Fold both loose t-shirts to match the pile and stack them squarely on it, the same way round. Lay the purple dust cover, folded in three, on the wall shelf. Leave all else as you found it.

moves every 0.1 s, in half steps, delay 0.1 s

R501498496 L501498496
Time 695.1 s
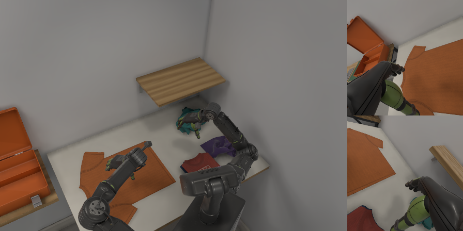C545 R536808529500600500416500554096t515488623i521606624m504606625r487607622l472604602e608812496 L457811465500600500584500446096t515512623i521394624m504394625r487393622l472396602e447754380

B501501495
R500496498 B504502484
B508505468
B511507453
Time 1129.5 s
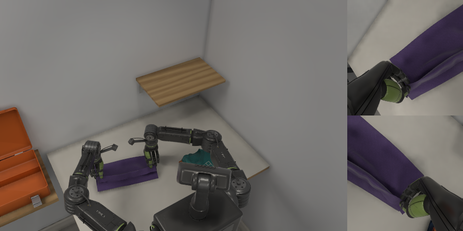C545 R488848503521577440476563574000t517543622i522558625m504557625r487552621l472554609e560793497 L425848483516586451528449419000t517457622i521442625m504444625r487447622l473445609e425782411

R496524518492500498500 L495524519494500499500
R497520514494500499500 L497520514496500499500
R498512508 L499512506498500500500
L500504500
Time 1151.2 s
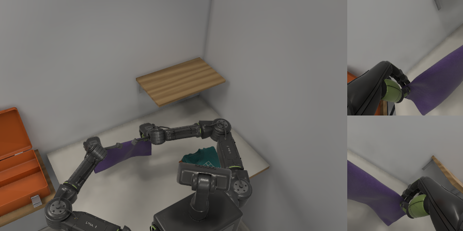C545 R480812518491597522462476589000t516543622i521559625m504557625r487553622l472554609e569774500 L423813494490597521539523411002t514459623i520443626m504443625r487448622l473447609e413770388

hold
R502484500505498503500 L503486495506498501500
R500470502511494507500 L504470493511496505500
R500454502516492510500e515480499 L504452491519496508500
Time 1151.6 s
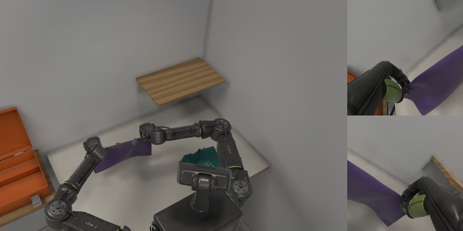C545 R480810519490596524461474588000t516543622i521559625m504557625r487553622l472554609e570773500 L423811494489597523539526412002t514459623i520443626m504443625r487448622l473447609e413770387

R499442504522492511500 L507442489522494511500
R498436508524492512500 L507436489524492512500e498484483
R495436511524492512500 L506434491524492512500
R495434513524492514500t501512495 L504434493524492510500
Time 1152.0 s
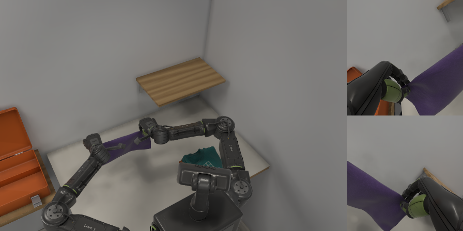C545 R479799520481591537459459582000t516543622i521559625m504557625r487553622l472554609e573769499 L423800493481591536540541418002t514459623i520443626m504443625r487448622l473447609e412768384

R495434513524492514500 L505434495524492510500
R496432516522490513500 L505432497522492511500
R496430518522490513500e519484498 L506430499522490513500
R497428522520490513500 L510430502521488515500
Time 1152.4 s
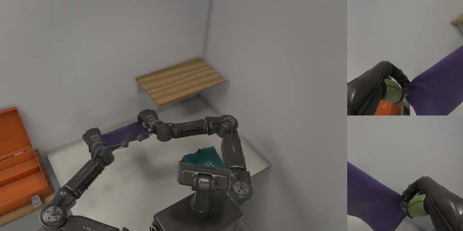C545 R477783525469580551459440569000t516544622i521559626m504557625r487553622l472554609e577766499 L424784492470580551541559431002t514459623i520443626m504443625r487448622l473447609e412766382

R496428526520490513500 L514428503521488515500e510478519
R497426530521488515500 L513426507520490513500e513476522
R497428530519488515500 L512428509520490513500e513480524
R498442524516492512500 L511440507516492510500e512484521
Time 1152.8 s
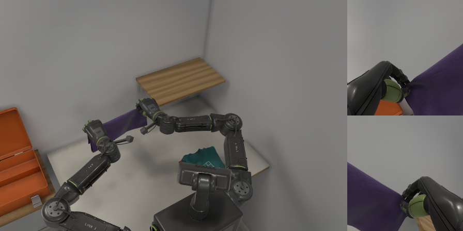C545 R475767531457568559461427555000t516544622i521559626m504557625r487553622l472554609e581764499 L425768494458568560539573444001t514459623i520443626m504443625r487448622l473447609e415761387

R498456516512494509500 L509456504511494507500e510486517
R500476508 L504478501505496503500
L502492499
Lt503483493
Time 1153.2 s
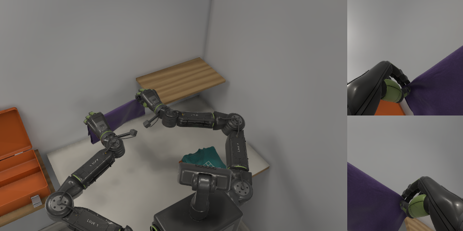C545 R474759535452562562462421549000t516544622i521559626m504557625r487553622l472554609e582764499 L426761495453562562538578451001t514459623i520443626m504443625r487448622l473447609e416759389

hold
hold
hold
L500498498
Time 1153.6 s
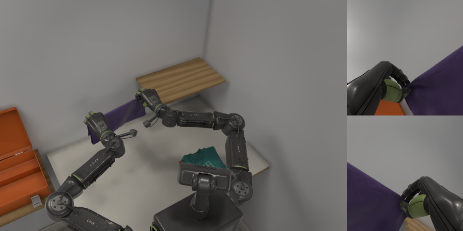C545 R474759535452561562462421549000t516544622i521559626m504557625r487553622l472554609e582764499 L426760495452562562538579451001t514459623i520442626m504443625r487448622l473447609e416759389

R501498496
hold
hold
hold
hold
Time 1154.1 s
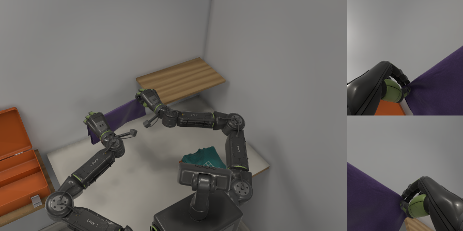C545 R474759535452561562462421549000t516544622i521559626m504557625r487553622l472554609e582764499 L426760495452562562538578451001t514459623i520442626m504443625r487448622l473447609e416759389

hold
hold
R502494499 L502494499
R502482499e500484500 L502482499e500486500
R502466499e500468500 L501466496e500470500
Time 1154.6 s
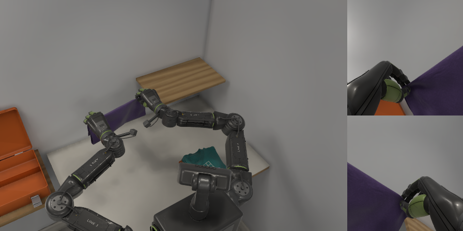C545 R474759535452562562462421549000t516544622i521559626m504557625r487553622l472554609e582764499 L426760496452562562538578451001t514459623i520442626m504443625r487448622l473447609e416759389

R502452499e498458500 L501452496e500460500
R500450498e498458500 L500450498e500458502
R501452496e498458500 L502452499e500458502
R502456499e498458500 L502454499e500458500
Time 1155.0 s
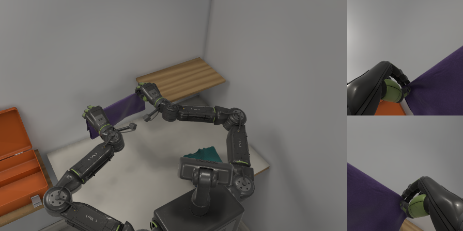C545 R474749535451561562463421549000t516544622i521559626m504557625r487553622l472554609e582755498 L426750495452562563538579451001t514459623i520442626m504443625r487448622l473447609e416751389

R502460499e500462500 L502458499e500462500
R502460499e498464501 L501460496e500464500
R501460496e498464501 L501460496e500464500
R501460496e498464501 L500462498e500464502
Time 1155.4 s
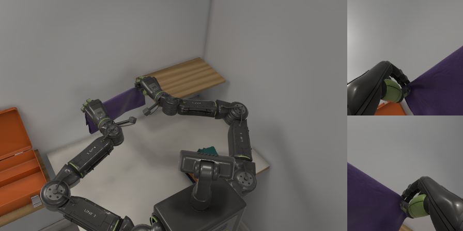C545 R474739535452562562462421549000t516544622i521559626m504557625r487553622l472554609e582745498 L426740495453562562538578451001t514459623i520442626m504443625r487448622l473447609e416740389

R500464498e500464502 L502464499e500464502
R502476499e500470502 L503476497e498470501
hold
L500498498
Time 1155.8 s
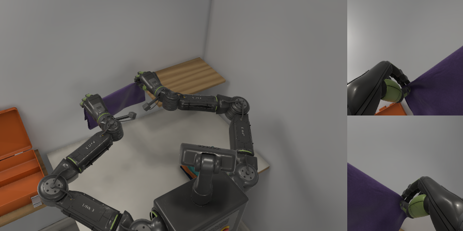C545 R474734535452561562462421549000t516544622i521559626m504557625r487553622l472554609e583738499 L426735495452562563538579451001t514459623i520442626m504443625r487448622l473447609e416734389

L500498498
hold
hold
hold
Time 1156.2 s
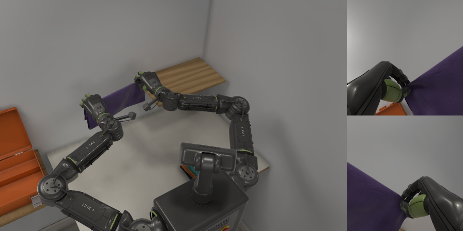C545 R474735535452562562462421549000t516544622i521559626m504557625r487553622l472554609e583739499 L426735495452562562538578451001t514459623i520442626m504443625r487448622l473447609e416734389

hold
hold
B501499498
B504490489
